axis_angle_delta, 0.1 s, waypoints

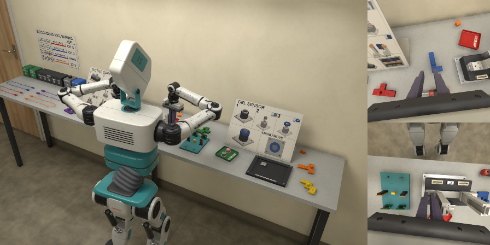R 427 -77 122, 1 5 -100, 21 98 5, 8. L 460 259 148, 43 -6 -90, -12 -99 1, 30. Base. Camera -1180 -765 1178, 80 30 -51, 36 -93 2

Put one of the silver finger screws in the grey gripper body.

right position: 0.0 -0.1 -0.1; rotation: 0.01 0.05 -1.00 52.0; gripper: 0.0
left position: -0.1 -0.1 0.1; rotation: -0.09 -1.00 -0.05 0.5
base: 0.0 0.0 0.0
